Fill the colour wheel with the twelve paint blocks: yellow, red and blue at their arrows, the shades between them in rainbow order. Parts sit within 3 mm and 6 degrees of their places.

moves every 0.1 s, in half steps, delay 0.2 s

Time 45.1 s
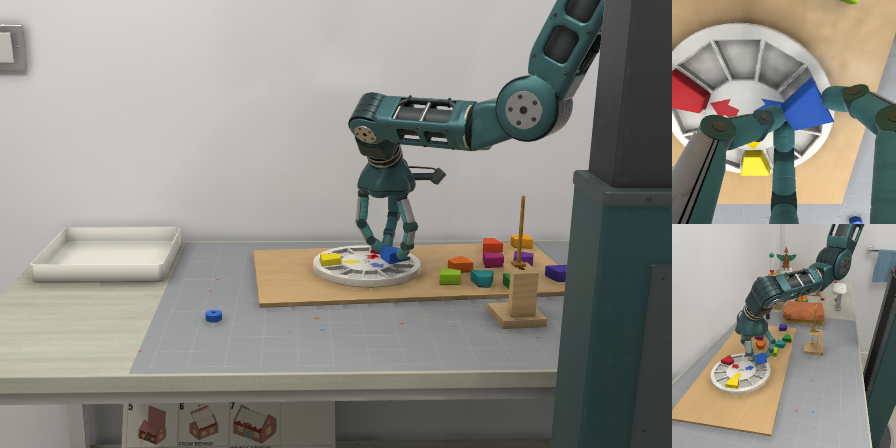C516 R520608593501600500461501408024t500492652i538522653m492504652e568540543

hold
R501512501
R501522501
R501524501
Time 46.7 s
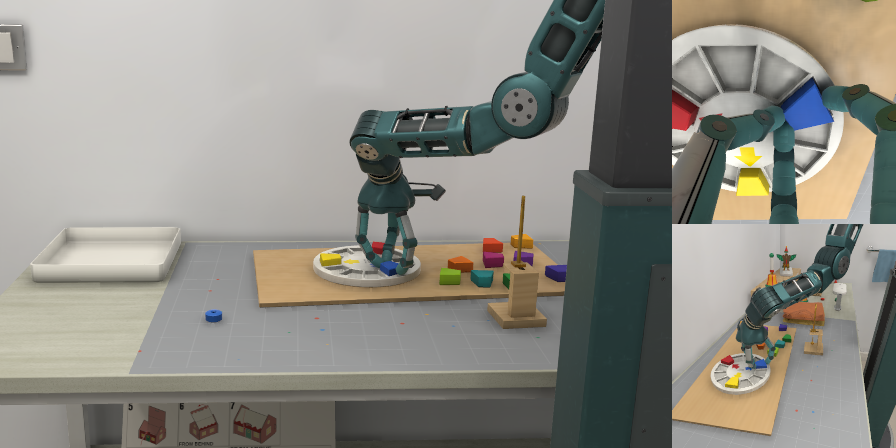C516 R520615594500600500461500408025t500491652i539522653m492505652e567540544

Rt500500501i502501499m499500500
Rt500501500m501500500
Rt500501500
Rm501499501
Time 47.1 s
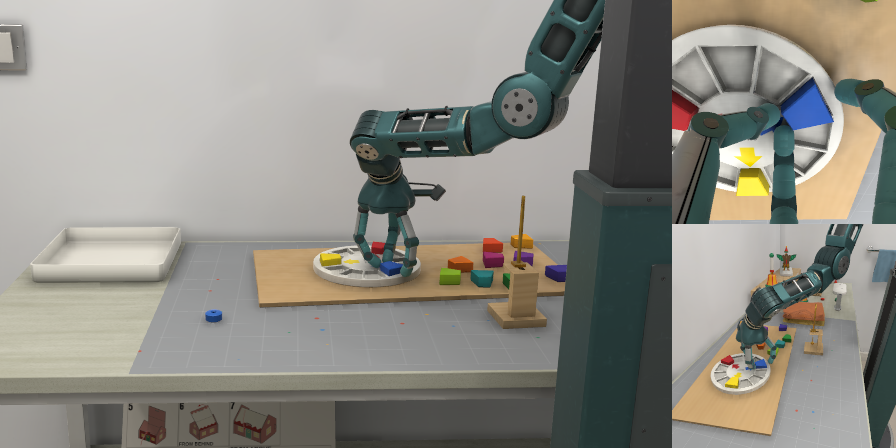C516 R520615594500600500461500408037t500487653i547527653m488507652e567540544

hold
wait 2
R499486501
R500472503
R504464501500502500500
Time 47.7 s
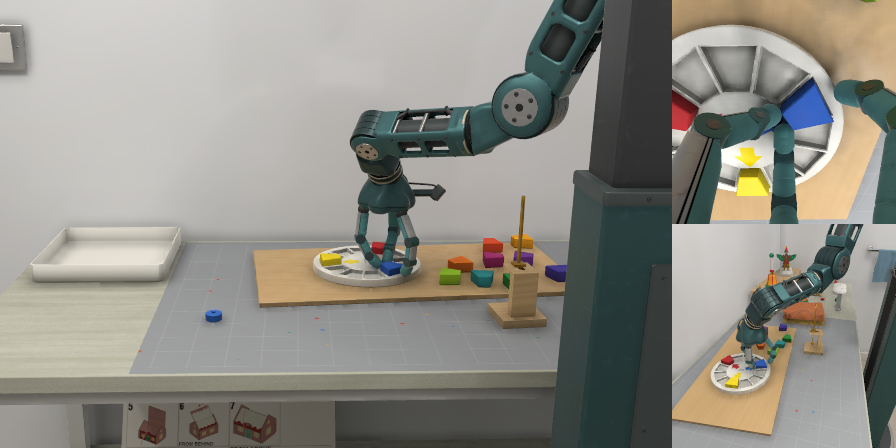C516 R520615594500600500461500408036t500488652i547527653m489506653e567540544

R516466498500506500500
R547474495500522500500
R583486492500540500500
R616496490500556500500
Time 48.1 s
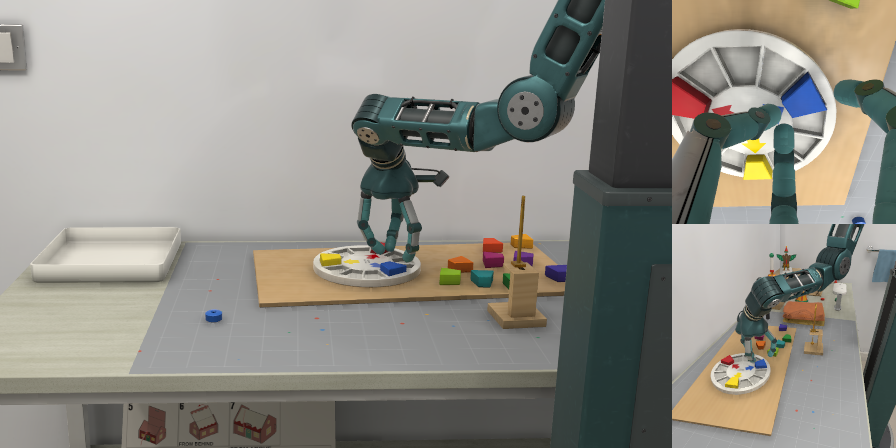C516 R522608594500600500458500409035t500488652i547527653m489506653e569540543

R634502488500564500500
R636510487499564499500
R620516489500558497500
R583516492500540497500
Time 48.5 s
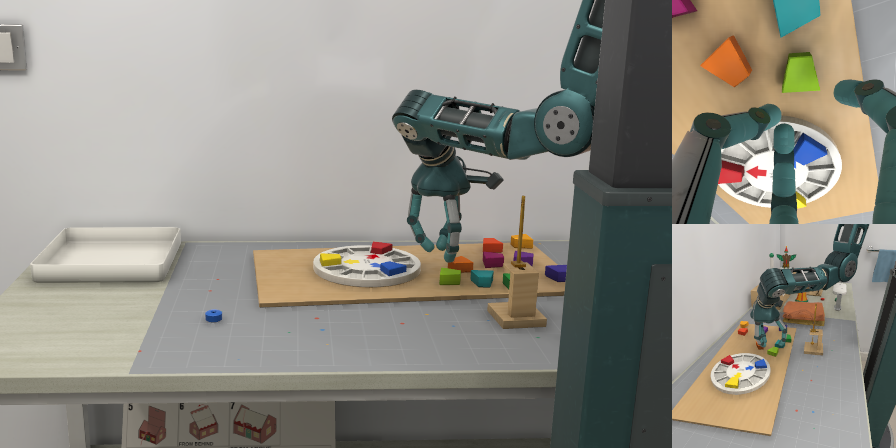C516 R546607592499600500426499433035t500488652i547527653m489506653e581545538

R547514495501522499500
R517508497500510500500
hold
hold
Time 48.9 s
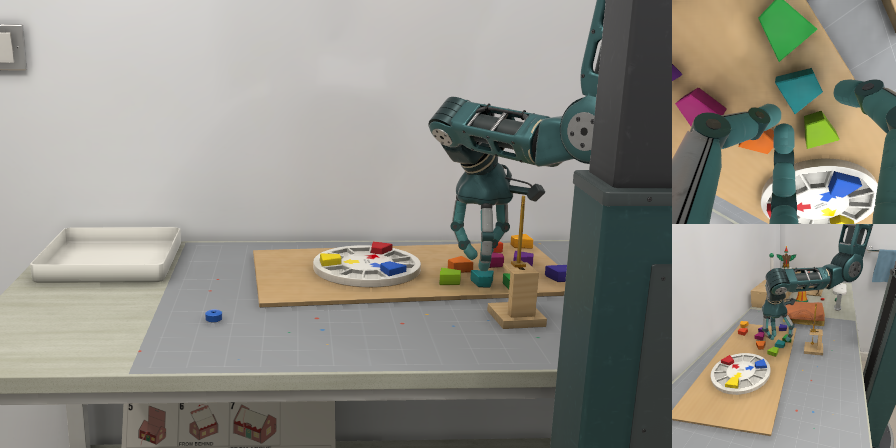C516 R561610590500600500411500453035t500488652i547527653m489506653e590546533

hold
R503508503
R507516504501498499500
R507524504
R504526501
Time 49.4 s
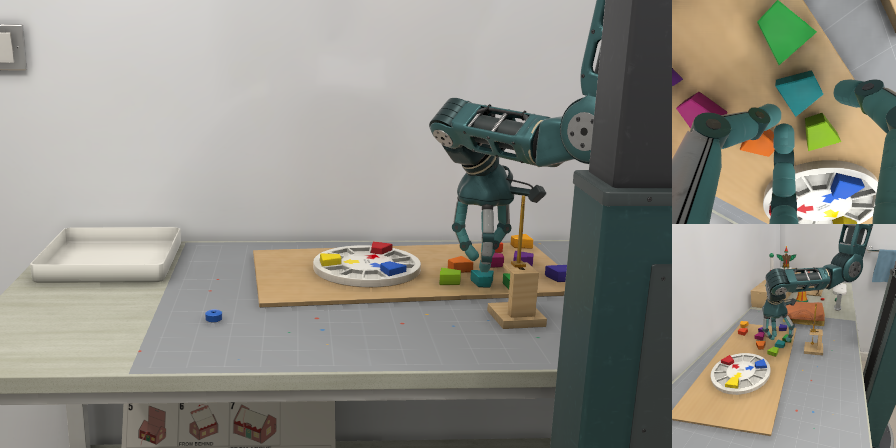C516 R561611590500600500411500454035t500488652i547527653m489506653e590546533

R501522499
R500514500
R500508500
hold
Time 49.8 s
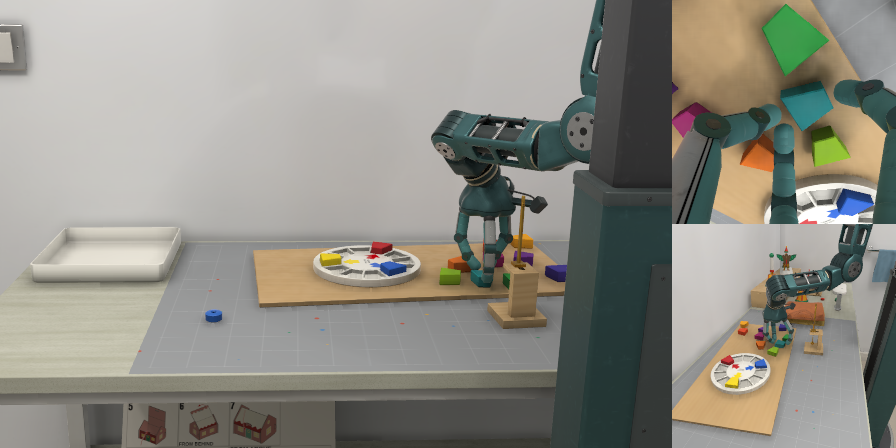C516 R563616590500600501411500454035t500488652i547527653m489506653e590546533

hold
hold
Ri492495500
hold
Ri493496500
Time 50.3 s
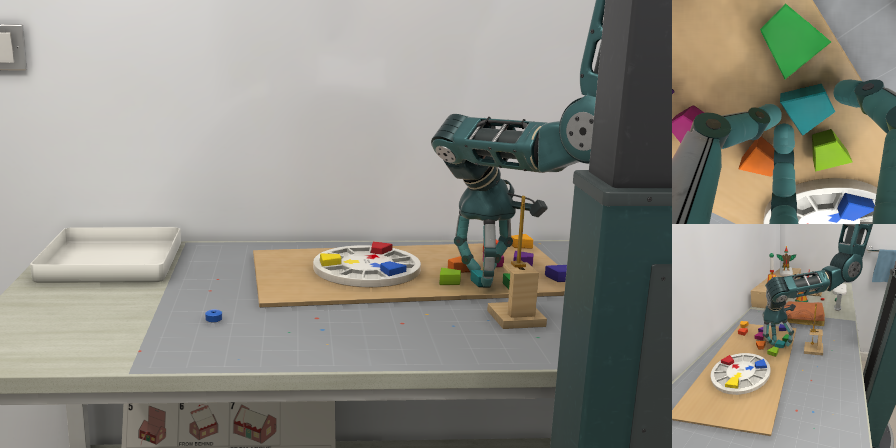C516 R563617590500600501411500454035t500488652i547527653m489506653e590546533

Ri493496500
Ri494496500
Ri494496500
Ri493496499
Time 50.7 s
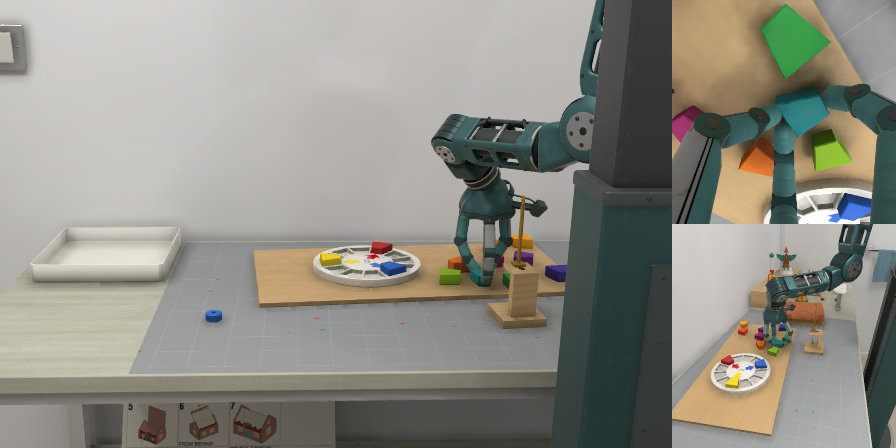C516 R563617590500600501411500454029t500488652i538522653m489506653e590546533

Rt500500501i492495499m500500499
hold
Ri492495498m501499498
Rt500501500
Rt500501499m502499499
R499496501
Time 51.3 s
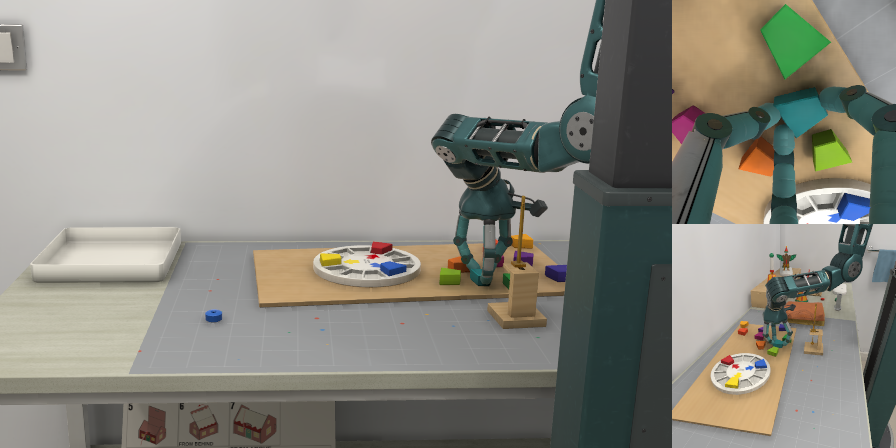C516 R563617590500600501411500454028t500487653i536521653m489506652e590546533

R499480501
R500460500499500501500
R501450499500500503500
R500448500503500506500
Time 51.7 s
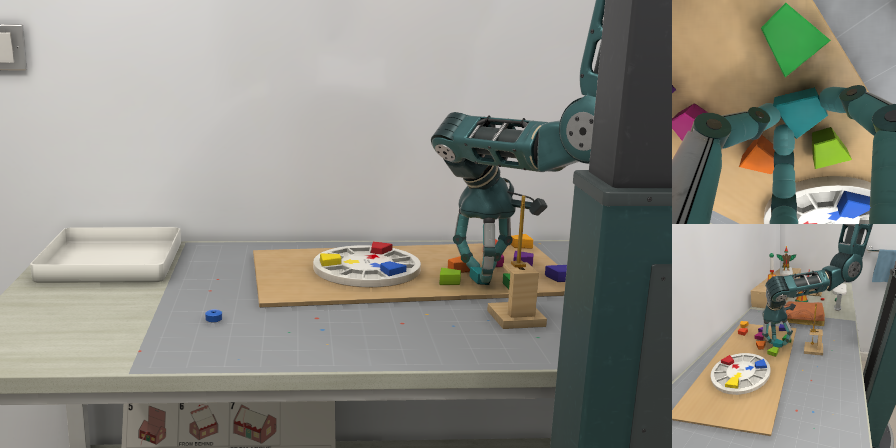C516 R562615590500600501411500453028t500487653i536521653m489506652e590546533

R496460501507510510500
R487474502511526514500
R472484500513552521500
R458488498510574530500
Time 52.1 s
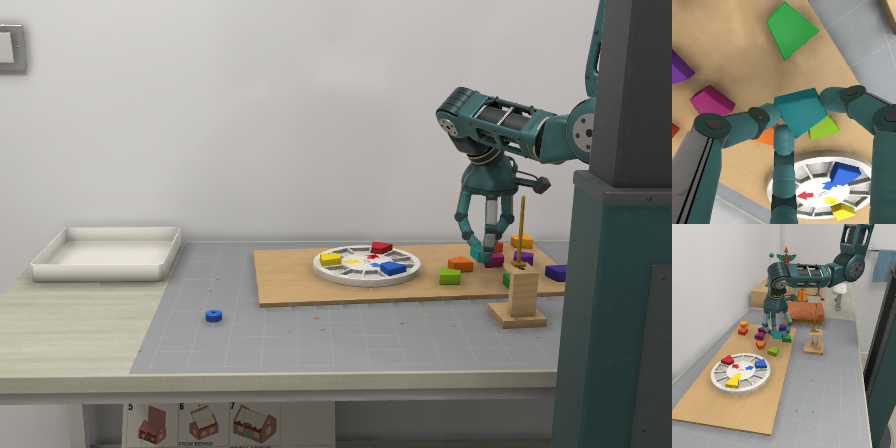C516 R562605591496600503411498455028t500487653i536521653m489506652e591546531

R448488496509588539500
R445490494508594544500
R445492491502596547500
R442494488496598547500
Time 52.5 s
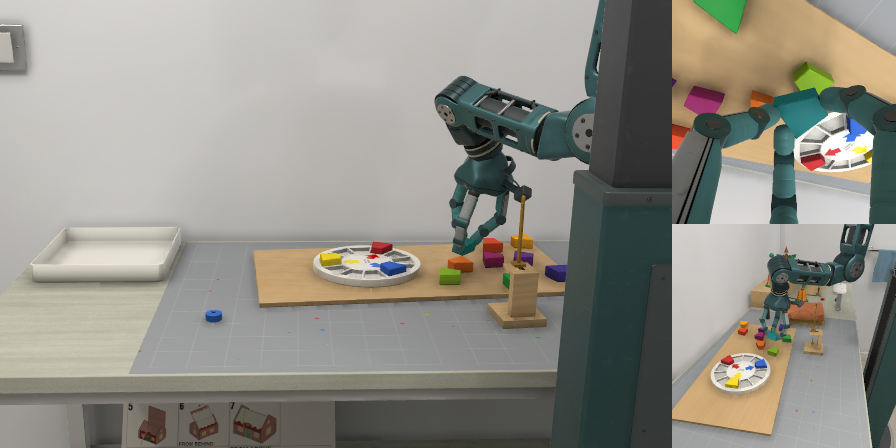C516 R554603591481597517402481500028t500487653i536521653m489506652e591546531

R439496485485600541500
R436500485474602533500
R438504487462602522500
R439506488453600510500
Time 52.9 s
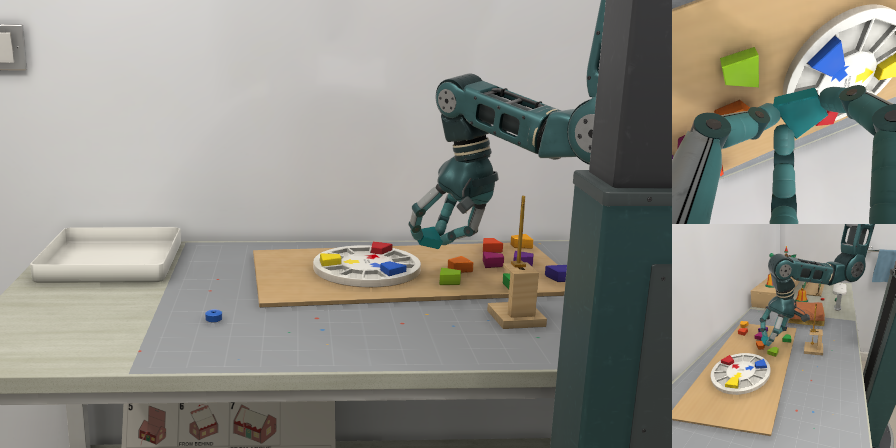C516 R541601588470589534434455560028t500487653i536521653m489506652e591546531

R442508488451598502500
R445510491452596498500
R446512492459598496500
R449512492466596495500
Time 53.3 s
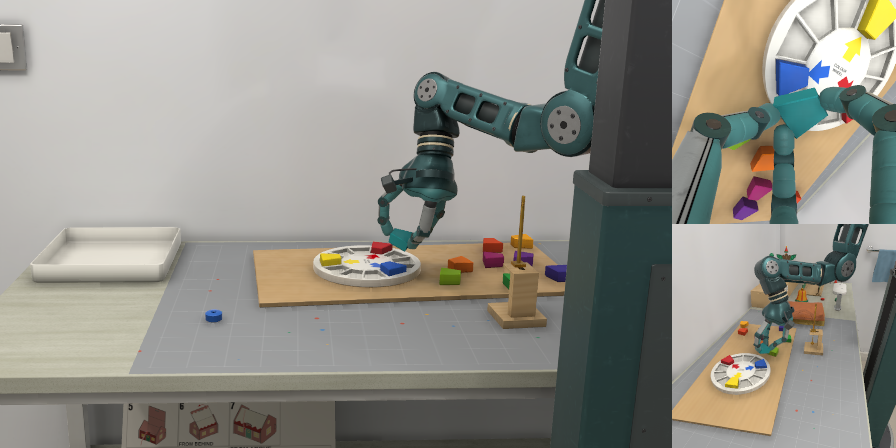C516 R529602585483596524497475597028t500487653i536521653m489506652e583544540

R453516491474592495500
R459520493482582496500
R470518496489556497500
R483514500494532497500
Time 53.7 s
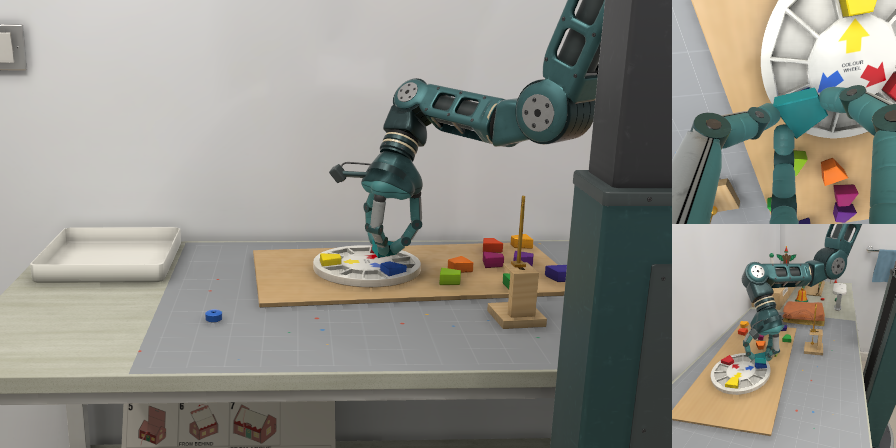C516 R519605583497600505559497581028t500487653i536521653m489506652e576542546

R494508500
hold
hold
hold
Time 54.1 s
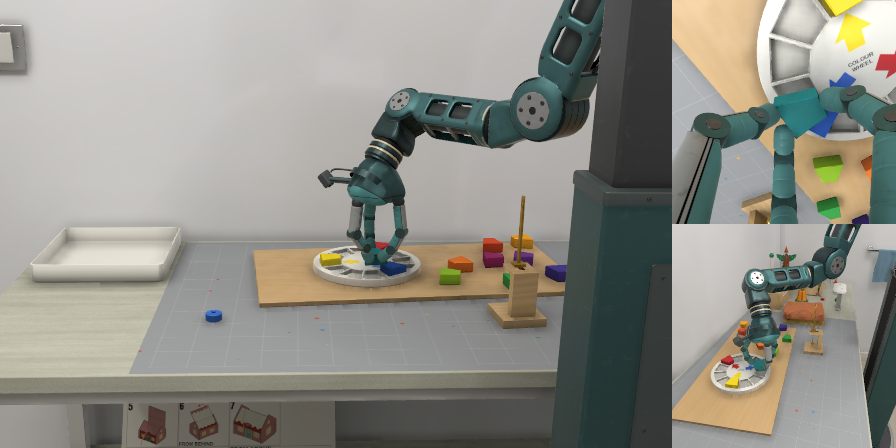C516 R515608582501600500579500561028t500487653i536521653m489506652e575541547

R499508499
R499514499
R499516499
R499516499
